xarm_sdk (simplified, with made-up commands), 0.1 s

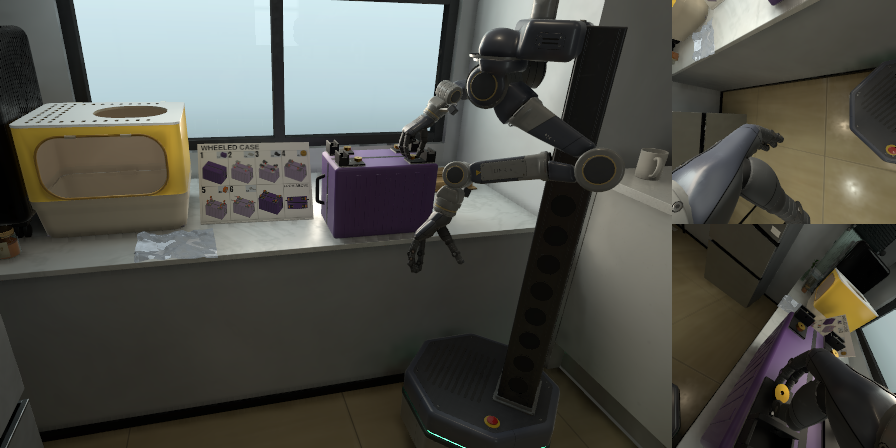R 383 -132 961, 0 0 -100, 74 67 0, 18, tips 14 31 124, 24 63 125, 6 65 125, -10 42 56, -22 42 51. L 128 305 812, -44 26 -86, -90 -4 44, 96, tips 15 12 123, 21 -106 124, 4 -106 125, -13 -107 122, -28 -104 102. Base. Camera -150 1357 1392, 44 -80 -41, -87 -50 3
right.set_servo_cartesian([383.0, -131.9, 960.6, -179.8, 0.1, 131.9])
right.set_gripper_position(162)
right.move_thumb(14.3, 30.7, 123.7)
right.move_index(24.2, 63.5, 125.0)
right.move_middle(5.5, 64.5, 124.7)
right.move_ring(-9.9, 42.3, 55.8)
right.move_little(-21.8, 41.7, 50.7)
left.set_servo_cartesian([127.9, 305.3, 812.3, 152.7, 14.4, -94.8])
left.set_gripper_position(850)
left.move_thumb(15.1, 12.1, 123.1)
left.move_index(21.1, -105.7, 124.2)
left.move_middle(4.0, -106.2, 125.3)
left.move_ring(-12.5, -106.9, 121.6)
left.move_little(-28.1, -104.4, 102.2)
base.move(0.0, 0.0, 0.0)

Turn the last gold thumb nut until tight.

right.set_servo_cartesian([382.8, -132.1, 960.2, -179.3, 0.3, 113.4])
right.set_gripper_position(30)
right.move_thumb(17.7, 50.0, 117.7)
right.move_index(22.3, 52.6, 122.0)
right.move_middle(5.3, 55.4, 121.5)
right.move_ring(-10.8, 43.5, 55.3)
right.move_little(-21.3, 41.3, 51.1)
left.set_servo_cartesian([127.8, 305.3, 812.3, 152.7, 14.4, -94.8])
